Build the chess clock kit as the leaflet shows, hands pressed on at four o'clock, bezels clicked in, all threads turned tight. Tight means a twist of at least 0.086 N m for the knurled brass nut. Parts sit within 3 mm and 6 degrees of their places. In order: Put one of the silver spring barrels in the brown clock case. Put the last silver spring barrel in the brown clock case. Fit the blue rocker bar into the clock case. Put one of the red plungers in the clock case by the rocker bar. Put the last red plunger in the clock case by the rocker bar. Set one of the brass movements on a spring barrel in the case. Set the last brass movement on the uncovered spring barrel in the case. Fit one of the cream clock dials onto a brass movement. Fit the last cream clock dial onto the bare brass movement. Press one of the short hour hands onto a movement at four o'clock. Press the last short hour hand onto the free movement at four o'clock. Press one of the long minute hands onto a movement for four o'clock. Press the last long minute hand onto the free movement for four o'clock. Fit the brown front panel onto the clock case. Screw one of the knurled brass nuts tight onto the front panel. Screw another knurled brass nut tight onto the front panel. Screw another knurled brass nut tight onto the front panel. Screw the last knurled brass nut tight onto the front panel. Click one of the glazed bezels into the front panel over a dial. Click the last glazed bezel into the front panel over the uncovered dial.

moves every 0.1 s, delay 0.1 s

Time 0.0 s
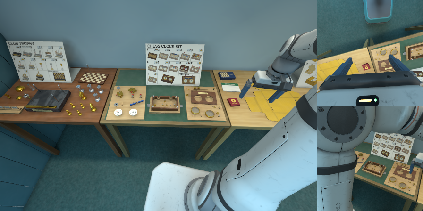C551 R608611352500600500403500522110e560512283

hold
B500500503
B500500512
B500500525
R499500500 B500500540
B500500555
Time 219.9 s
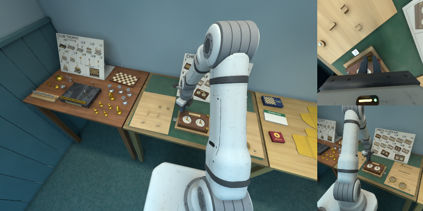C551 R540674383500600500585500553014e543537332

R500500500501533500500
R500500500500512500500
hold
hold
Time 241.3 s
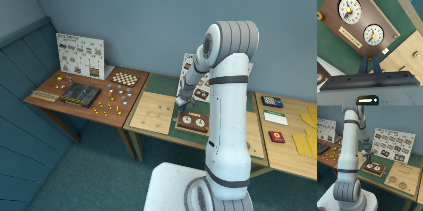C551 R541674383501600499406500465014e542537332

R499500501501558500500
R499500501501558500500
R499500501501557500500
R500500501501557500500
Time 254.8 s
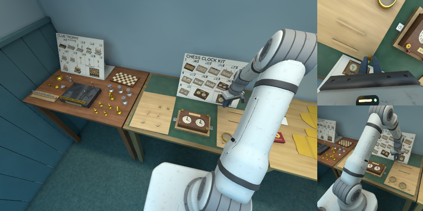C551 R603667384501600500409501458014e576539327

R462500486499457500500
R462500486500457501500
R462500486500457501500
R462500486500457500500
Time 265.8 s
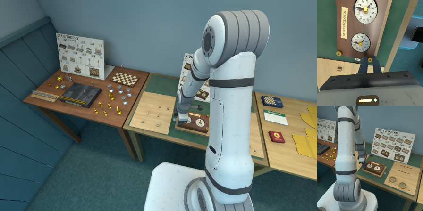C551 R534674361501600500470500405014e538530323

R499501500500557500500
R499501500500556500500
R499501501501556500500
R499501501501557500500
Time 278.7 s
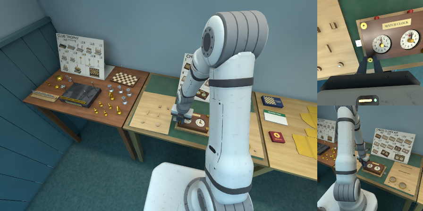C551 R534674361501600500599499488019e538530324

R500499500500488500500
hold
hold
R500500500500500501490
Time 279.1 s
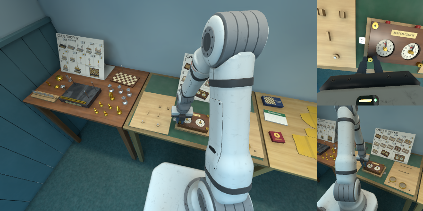C551 R534674361501600500600499493019e538530323

hold
hold
hold
R500500500500504500500
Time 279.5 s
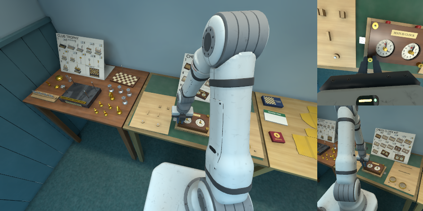C551 R534674361500600500600500493014e538530324

R500500500500523499500
R500501500500544499500
R500501500500554500500
R499501500500556500500
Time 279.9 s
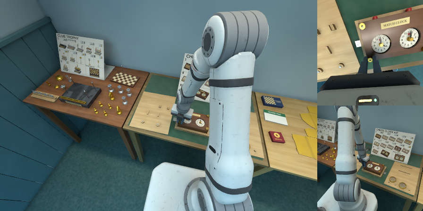C551 R534674361500600499575499434014e538530324

R499501500500556499500
R499501500501557499500
R499501500501557500500
R499501500500556500500
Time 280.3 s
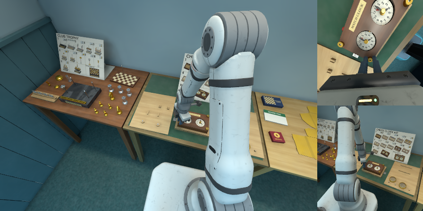C551 R534674361501600500511499401014e538530324

R499501500500556500500
R499501500500556500500
R499501500501556500500
R499501500501556500500
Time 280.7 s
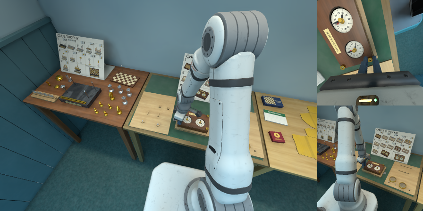C551 R534674361501600499426500432014e538530324

R499501501501556500500
R499501501500556500500
R499501501500557500500
R500501501501557500500
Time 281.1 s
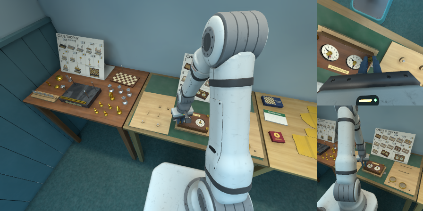C551 R534674361500600499400500510014e538530324

R500501501501556499500
R500501501501556499500
R500501501500556500500
R500501501500556500500
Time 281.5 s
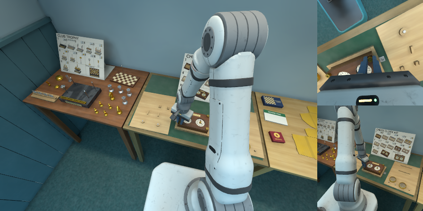C551 R534674361500600499433501574014e538530324

R500501501501556499500
R500501501501556499500
R500501500501556500500
R500501500501556500500
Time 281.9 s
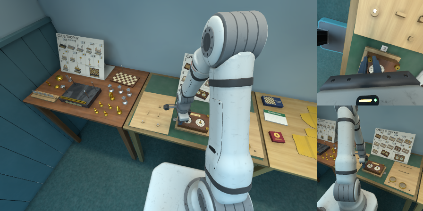C551 R534674361500600499520501598014e538530324

R500501500501556500500
R500501500500557500500
R500501500500557500500
R500501500500552499500
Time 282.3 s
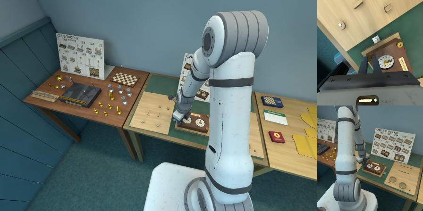C551 R534674361500600499586500551014e538530324

R500501500500533499500
hold
hold
hold
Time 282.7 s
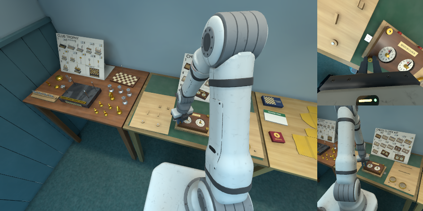C551 R534674361501600499594500533014e538530324

R500501500500500500510
R500501500500500500505
hold
hold
hold
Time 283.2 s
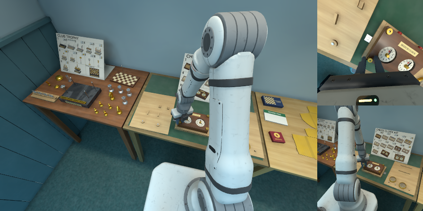C551 R534674361501600499594500533019e538530324

hold
R500499500500487500500
R500498499500465500500
R500498499500449500500
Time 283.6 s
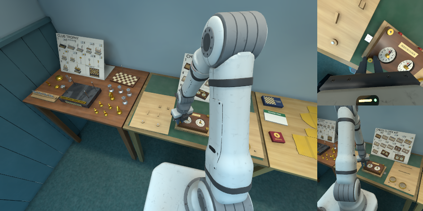C551 R534674361501600499584500554019e538530324

R500499500500444501500
R500500501499444501500
R500500500500444500500
R500500500500444500500
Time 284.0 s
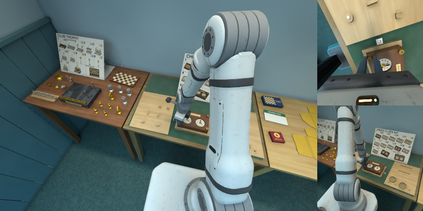C551 R534674361500600499526501596019e538530324

R500499500500443500500
R500500500499443500500
R500500500499444500500
R500500500499444501500
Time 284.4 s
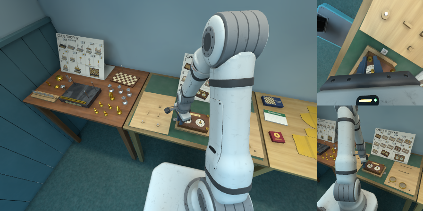C551 R534674361501600499445501584019e538530324

R500500500500444501500
R500500500500444500500
R500499499500444500500
R500499500500443500500
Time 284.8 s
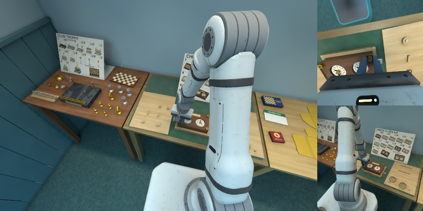C551 R534674361500600499400500505019e538530323

R500500500500443500500
R500500500499444500500
R500500500499444500500
R500500500500444500500
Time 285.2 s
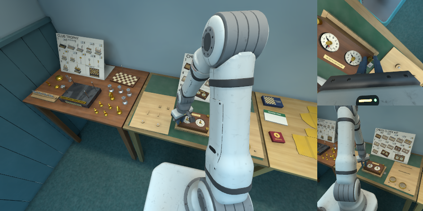C551 R534674361501600499422500437019e538530324

R500500500500444500500
R500500500499443500500
R500500500499443500500
R500500500500444501500
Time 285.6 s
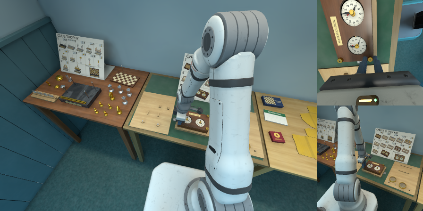C551 R534674361501600499496499400019e538530324

R500499499500444501500
R500499499500444500500
R500500500500444500500
R500500500500443500500
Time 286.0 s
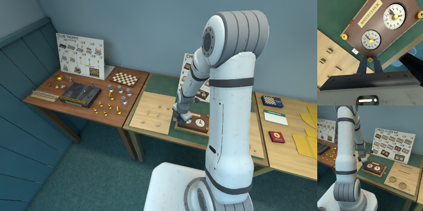C551 R534674361501600499571499430019e538530323

R500500500500443500500
R500500500500456500500
R500500500500479500500
hold
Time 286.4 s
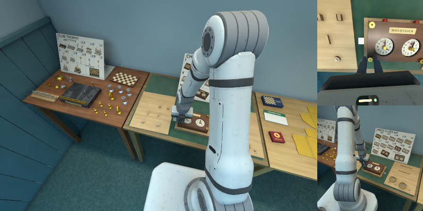C551 R534674361501600500600499493019e538530323

hold
R500499500500500500488
hold
hold
hold
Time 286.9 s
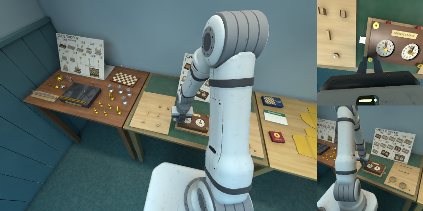C551 R534674361501600500600499494014e538530323

hold
hold
R500500500500504500500
R500501500500524500500
R500503500500545500500
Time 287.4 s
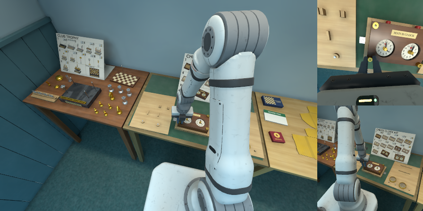C551 R534674361501600500599499488014e538530323

R500503500500555500500
R500503500500558500500
R500503500501558500500
R500503500501558500500
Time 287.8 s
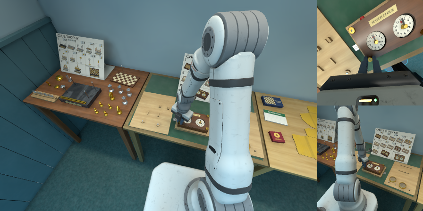C551 R534674361501600499551499414014e538530324

R500503500500557500500
R500503500500557500500
R500503500500558500500
R500503500500558500500
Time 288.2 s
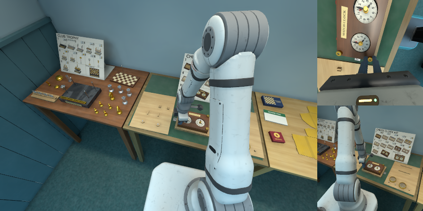C551 R534674361500600500480500402014e538530324

R500503500500558500500
R500502500500559499500
R500502500500559499500
R500502500500558500500
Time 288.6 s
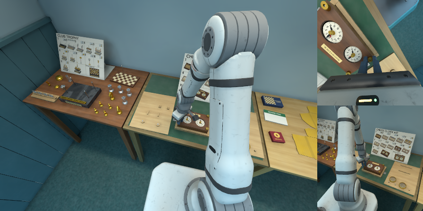C551 R534674361501600499413501451014e538530324

R500502500500558500500
R500501499501559500500
R500501499501559500500
R499501499500554500500
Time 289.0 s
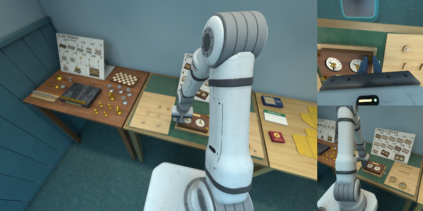C551 R534674361501600500406501534014e538530324

R500501500500534500500
R500501501500513500500
hold
hold
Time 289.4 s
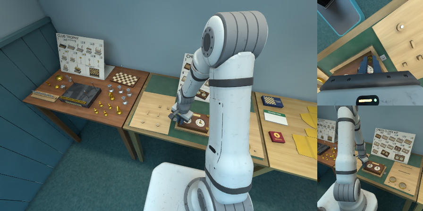C551 R534674361500600499427501569014e538530324

R500501500500524500500
R500501500500548500500
R500501500501558500500
R500501500501559500500
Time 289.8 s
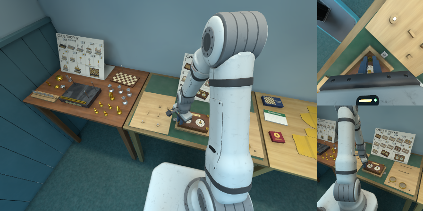C551 R534674361500600499464501593014e538530324

R500500500500559500500
R500500500500559500500
R500500500500559499500
R500500500500556499500
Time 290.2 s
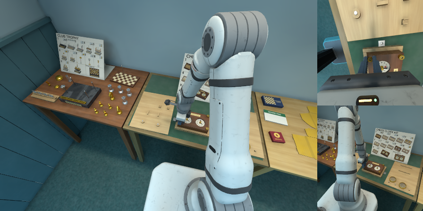C551 R534674361500600499558500582014e538530324

R500500500500535500500
R500500500501513500500
hold
hold
